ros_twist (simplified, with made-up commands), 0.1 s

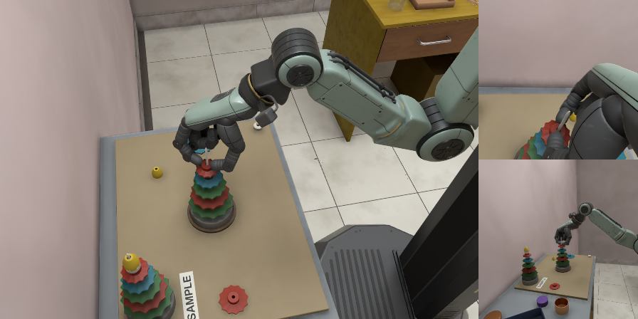R 571 63 170, 11 29 -95, 93 -36 0, 7, tips 23 36 129, 24 70 131, 8 54 75, -14 52 67. Camera 519 529 782, -1 -62 -79, -100 2 0

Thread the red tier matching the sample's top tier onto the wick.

twist: {linear: {x: -0.003, y: -0.001, z: 0.002}, angular: {x: 0.00, y: 0.00, z: 0.00}}
gripper: {position: 0.009}
thumb: {thumb_x: 0.001, thumb_y: -0.012, thumb_z: -0.002}
index: {index_x: 0.000, index_y: 0.000, index_z: 0.000}
middle: {middle_x: 0.000, middle_y: 0.000, middle_z: 0.000}
ring: {ring_x: 0.000, ring_y: 0.000, ring_z: 0.000}
